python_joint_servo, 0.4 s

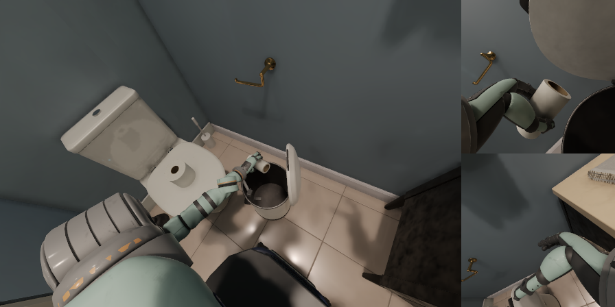R joints 64 74 -23 141 -145 74 -57, 533 -97 859, 21 92 -34, 83 -36 -44, 81, tips 13 -10 103, 18 89 104, 3 90 105. L joints 2 22 -1 104 -13 -18 42, 497 324 460, 49 5 -87, -87 -1 -49, 45, tips 13 -12 105, 18 -68 105, 4 -69 105. Torso joints 45. Camera 278 58 1100, 25 53 -81, 61 -74 -29
right.servo_j([1.119, 1.285, -0.407, 2.464, -2.539, 1.292, -0.998])
right.gripper.move(0.081)
right.move_thumb(0.013, -0.010, 0.103)
right.move_index(0.018, 0.089, 0.104)
right.move_middle(0.003, 0.090, 0.105)
left.servo_j([0.029, 0.378, -0.024, 1.817, -0.230, -0.312, 0.737])
left.gripper.move(0.045)
left.move_thumb(0.013, -0.012, 0.105)
left.move_index(0.018, -0.068, 0.105)
left.move_middle(0.004, -0.069, 0.105)
torso.move(0.045)

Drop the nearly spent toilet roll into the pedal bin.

left.servo_j([0.052, 0.181, 0.028, 1.568, -0.431, -0.007, 0.618])
left.gripper.move(0.030)
left.move_thumb(0.013, -0.024, 0.103)
left.move_index(0.018, -0.061, 0.105)
left.move_middle(0.004, -0.065, 0.104)
